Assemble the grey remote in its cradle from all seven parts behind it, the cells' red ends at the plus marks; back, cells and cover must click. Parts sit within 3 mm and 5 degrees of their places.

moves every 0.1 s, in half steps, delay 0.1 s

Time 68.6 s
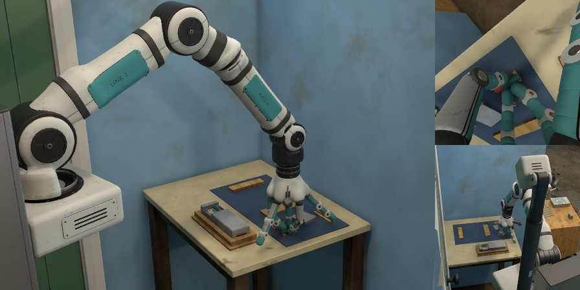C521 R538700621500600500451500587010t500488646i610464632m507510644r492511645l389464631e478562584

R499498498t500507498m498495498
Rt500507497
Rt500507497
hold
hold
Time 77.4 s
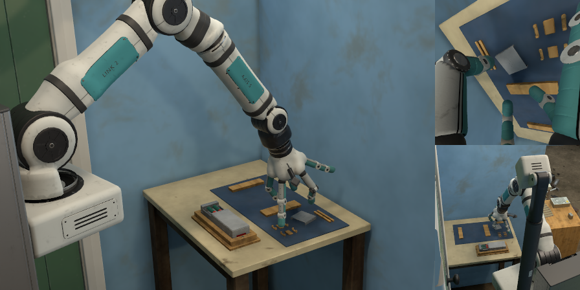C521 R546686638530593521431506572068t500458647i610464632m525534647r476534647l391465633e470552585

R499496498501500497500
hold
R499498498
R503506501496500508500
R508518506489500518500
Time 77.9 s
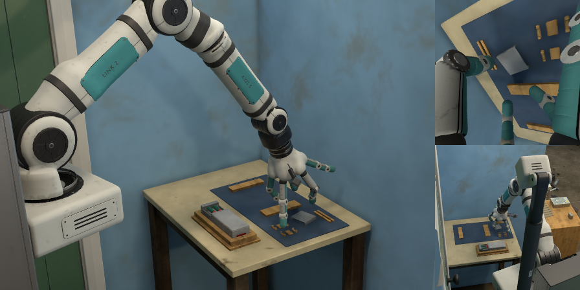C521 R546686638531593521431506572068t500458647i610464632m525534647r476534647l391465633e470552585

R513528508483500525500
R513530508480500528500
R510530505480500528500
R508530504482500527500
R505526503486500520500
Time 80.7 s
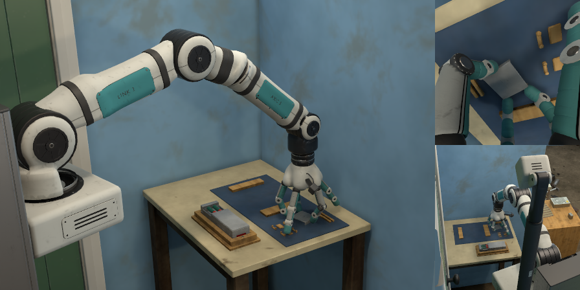C521 R549700640500600500430500571053t500466646i603467638m520528646r480528646l398467638e481578592

Ri501499499m499497499r501498499l499499499
Ri501500499l499500499
hold
Ri501500499l499500499
Rl498499498
hold
Ri501499499l497499498
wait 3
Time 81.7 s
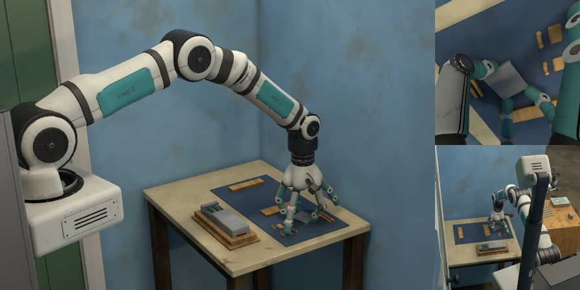C521 R549700640500600500430500571053t500466646i603466637m520528646r480528646l396466636e481578592

R499486498
R499470498502502499500
R497454499506512492500
R495448497510522486500
R487444498517532482500
R480446498521538480500
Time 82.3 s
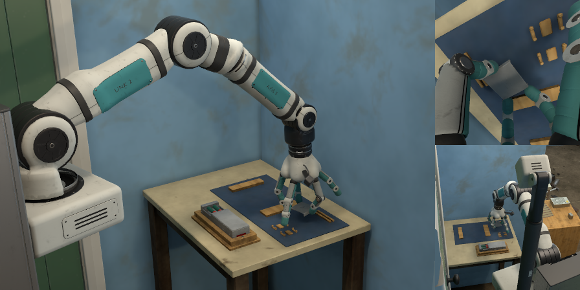C521 R549694640504600503435501576054t500466646i603466637m520529646r480529646l396466636e478569590

R472448497526542478500
R461452498529546480500
R449462500528548488500
R439474502525550500500
R431488502520554510500
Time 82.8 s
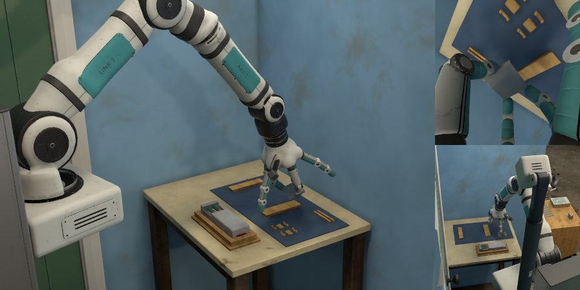C521 R540680640527594520472488595054t500466646i603466637m520529646r480529646l396466636e466547585

R423496503518556517500
R418498502519556519500
R415498504519554519500
R415500504517554520500
R417504503513554521500
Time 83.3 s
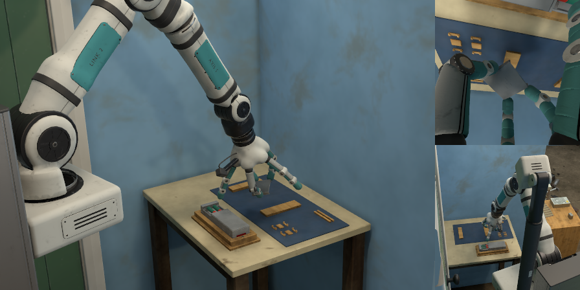C521 R519678641526594524525470592054t500466646i603466637m520529646r480529646l396466636e456539584

R423512503503552527500
R434520503492550532500
R445528506486548532500
R451534504483546531500
R456534502483542525500
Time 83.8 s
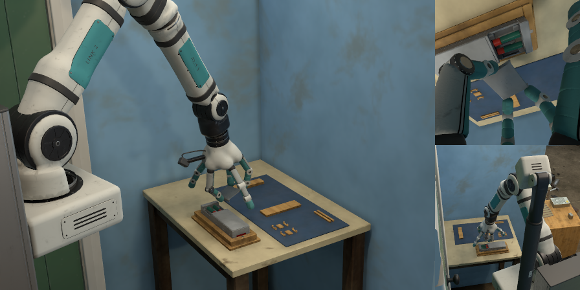C521 R499683642513598512571482568054t500466646i603466637m520529646r480529646l396466636e451539589

R466530501485536518500
R481518500491522510500
hold
R499498496501500502500
hold
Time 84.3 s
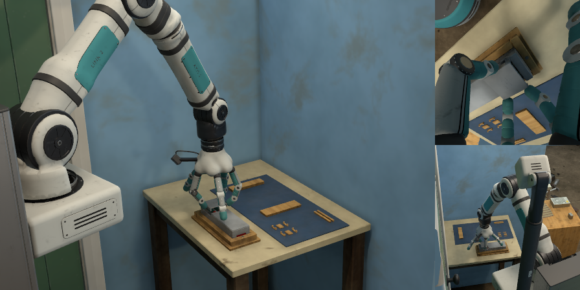C521 R492689643501600500588500548054t500466646i603466637m520529646r480529646l396466636e453545595

hold
R501498496490500495500
R503500495482498489500
R501504497482498489500
R498508501487500492500
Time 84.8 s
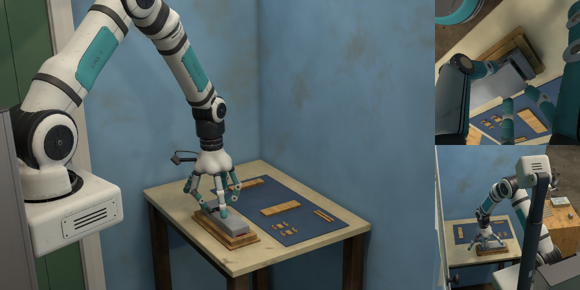C521 R492689642504600493587500549054t500466646i603466637m520529646r480529646l396466636e452546597

R498506501
R496502501
R496498501
R497498503503500501500
R500500500508500504500
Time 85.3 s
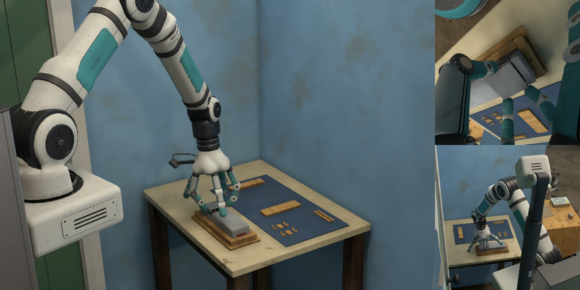C521 R491691643507599487587500549054t500466646i603466637m520529646r480529646l396466636e451548600

R501500497513500506500i501500499l499500499
R500500494513500508500
R503502495515500508500l498499499
R503504495513500506500i501500499m500497499l498499498
R501504496i501500499
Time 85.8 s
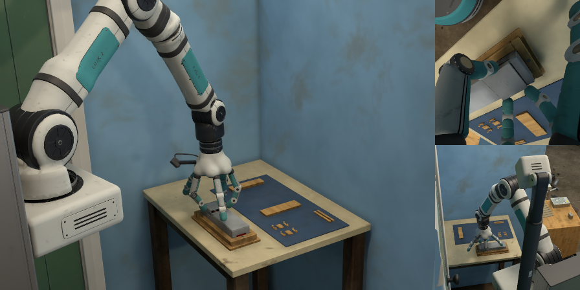C521 R492692643502600497587500549054t500466646i604466636m520529646r480529646l394466635e453547597

R501502496503500501500i502500499l499500499
R501502497
hold
hold
hold
